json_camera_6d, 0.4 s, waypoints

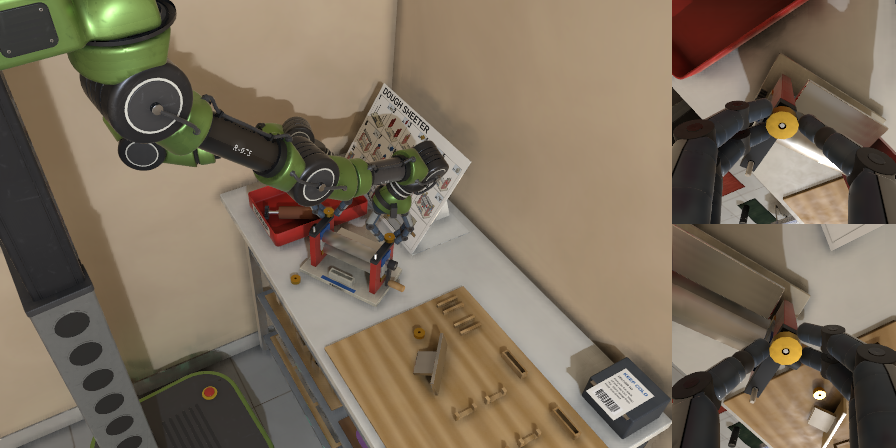R 129 29 1527, 0 72 69, 100 -3 3, 22, tips 0 -20 145, 12 19 146, -12 20 146. L -17 -35 1594, 1 73 68, 99 8 -9, 22, tips 0 21 146, 12 -18 147, -12 -18 147. Base. Camera 1223, 0 -73 -69
{"right": {"position": [0.129, 0.029, 1.527], "rotation": [-0.041, -0.691, 0.722, 0.999, -0.029, 0.028], "gripper": 0.022, "thumb": [0.000, -0.020, 0.145], "index": [0.012, 0.019, 0.146], "middle": [-0.012, 0.020, 0.146]}, "left": {"position": [-0.017, -0.035, 1.594], "rotation": [0.118, -0.681, 0.723, 0.993, 0.076, -0.090], "gripper": 0.022, "thumb": [0.000, 0.021, 0.146], "index": [0.012, -0.018, 0.147], "middle": [-0.012, -0.018, 0.147]}, "base": [0.000, 0.000, 0.000]}

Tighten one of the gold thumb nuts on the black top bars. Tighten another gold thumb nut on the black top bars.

{"right": {"position": [0.130, 0.028, 1.527], "rotation": [0.481, -0.603, 0.637, 0.877, 0.329, -0.350], "gripper": 0.003, "thumb": [0.000, -0.011, 0.142], "index": [0.012, 0.013, 0.144], "middle": [-0.012, 0.014, 0.145]}, "left": {"position": [-0.017, -0.035, 1.594], "rotation": [0.610, -0.546, 0.574, 0.792, 0.421, -0.442], "gripper": 0.002, "thumb": [0.000, 0.004, 0.139], "index": [0.012, -0.008, 0.143], "middle": [-0.012, -0.007, 0.142]}, "base": [0.000, 0.000, 0.001]}
